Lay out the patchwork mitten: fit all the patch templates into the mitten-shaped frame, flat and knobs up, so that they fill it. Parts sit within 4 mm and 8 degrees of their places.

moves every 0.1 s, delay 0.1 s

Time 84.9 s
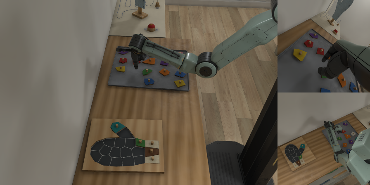C544 R496741565501600502515498599012t520535648i521578651m508553590r487549580e577697508

R497502542501510500500
R497503531501508501500
R498503519501505501500
R499503510501502500500
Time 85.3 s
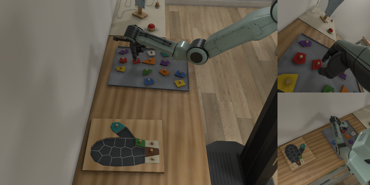C544 R496742584501600502532498595012t520535648i521578651m508553590r487549580e568687518

hold
R500501501
R500501500
hold
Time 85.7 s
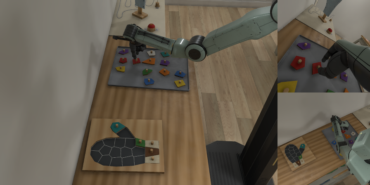C544 R495743587501600502534497594012t520535648i521578651m508553590r487549580e567685520

hold
hold
R500506499t499502500i500495499
R501511500500500501500t500506500i501493499
